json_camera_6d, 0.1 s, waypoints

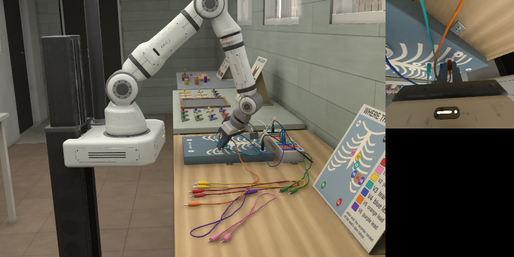R 111 63 1663, -43 68 59, -67 20 -72, 10. Base. Camera 1312, -3 -97 -23
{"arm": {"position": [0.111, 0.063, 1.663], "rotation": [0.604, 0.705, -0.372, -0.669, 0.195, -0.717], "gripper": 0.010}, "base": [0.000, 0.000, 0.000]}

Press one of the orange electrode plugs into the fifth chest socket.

{"arm": {"position": [0.111, 0.070, 1.665], "rotation": [0.600, 0.704, -0.381, -0.673, 0.186, -0.716], "gripper": 0.000}, "base": [0.000, 0.000, 0.000]}
